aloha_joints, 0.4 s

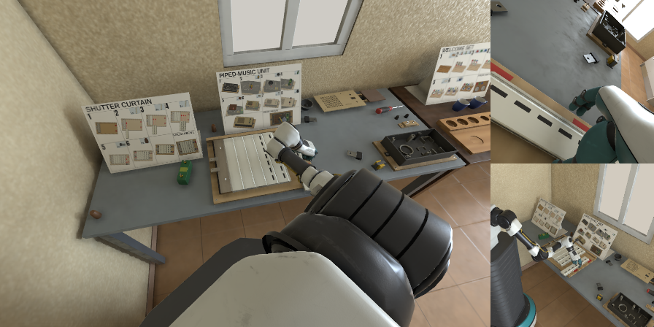R joints 0 37 74 3 -91 115, 285 -606 828, 1 -2 -100, -51 -86 1, 74, tips 15 3 124, 23 93 125, 6 92 125, -10 41 66, -22 39 60. Torso joints 449. Base. Head -42 54. Camera 45 -55 1542, 44 -39 -81, -67 -74 0
[0.002, 0.651, 1.290, 0.051, -1.591, 2.002, 0.77, 0.015, 0.003, 0.124, 0.023, 0.093, 0.125, 0.006, 0.092, 0.125, -0.010, 0.041, 0.066, -0.022, 0.039, 0.060, 0.449, 0.000, 0.000, 0.000, -0.732, 0.944]

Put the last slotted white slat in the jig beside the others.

[0.044, 0.619, 1.188, 0.036, -1.534, 1.972, 0.64, 0.015, 0.009, 0.124, 0.023, 0.087, 0.125, 0.006, 0.085, 0.125, -0.010, 0.040, 0.066, -0.021, 0.039, 0.060, 0.449, 0.000, 0.000, 0.000, -0.731, 0.944]
